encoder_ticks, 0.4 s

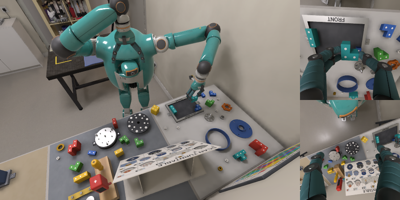R joints 123 31 -49 92 -61 115 -170, 302 30 401, 0 0 -100, 0 100 0, 126, tips 0 -75 146, 12 74 147, -12 74 147. L joints 42 107 -39 120 -79 75 140, 337 425 109, 0 0 -100, -32 95 0, 39, tips 0 28 145, 12 -27 147, -12 -27 147. Torso joints 475. Base. Camera 903 93 787, -64 4 -76, 9 100 -2
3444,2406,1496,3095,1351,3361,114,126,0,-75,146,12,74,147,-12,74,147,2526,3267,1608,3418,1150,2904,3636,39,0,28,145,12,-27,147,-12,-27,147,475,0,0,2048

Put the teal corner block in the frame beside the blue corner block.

3444,2406,1496,3096,1351,3362,115,126,0,-75,146,12,74,147,-12,74,147,2463,3288,1565,3407,1126,2808,3602,24,0,17,142,12,-19,145,-12,-19,145,475,0,0,2048
